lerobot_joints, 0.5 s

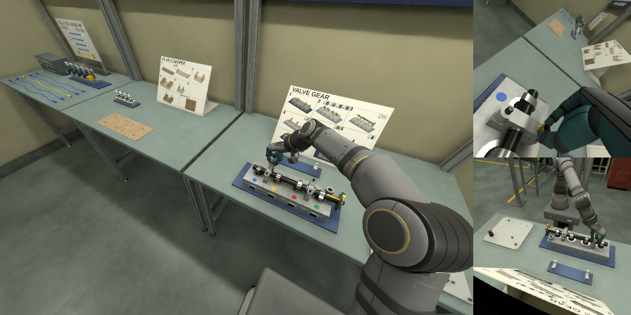R joints -7 29 25 81 19 49 -57, 481 301 106, -1 -2 -100, 26 97 -2, 2, tips 12 29 104, 13 50 105, 5 37 56. Torso joints 451. Base. Camera 10 198 596, 61 35 -71, 49 -87 0
{"j1.pos": -7.2, "j2.pos": 28.8, "j3.pos": 25.4, "j4.pos": 81.4, "j5.pos": 19.1, "j6.pos": 48.9, "j7.pos": -57.2, "grip.pos": 3, "thumb_x.pos": 12.3, "thumb_y.pos": 28.6, "thumb_z.pos": 104.4, "index_x.pos": 13.1, "index_y.pos": 50.1, "index_z.pos": 105.0, "middle_x.pos": 4.9, "middle_y.pos": 37.1, "middle_z.pos": 56.2, "t1.pos": 451.3, "forward.pos": 0.0, "left.pos": 0.0, "turn_left.pos": 0.0}

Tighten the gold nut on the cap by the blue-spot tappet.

{"j1.pos": -48.4, "j2.pos": 19.5, "j3.pos": -9.7, "j4.pos": 92.2, "j5.pos": -24.0, "j6.pos": 39.5, "j7.pos": 46.5, "grip.pos": 0, "thumb_x.pos": 14.3, "thumb_y.pos": 41.6, "thumb_z.pos": 99.4, "index_x.pos": 15.1, "index_y.pos": 38.1, "index_z.pos": 101.0, "middle_x.pos": 5.0, "middle_y.pos": 38.1, "middle_z.pos": 52.5, "t1.pos": 451.1, "forward.pos": 0.0, "left.pos": 0.0, "turn_left.pos": 0.0}
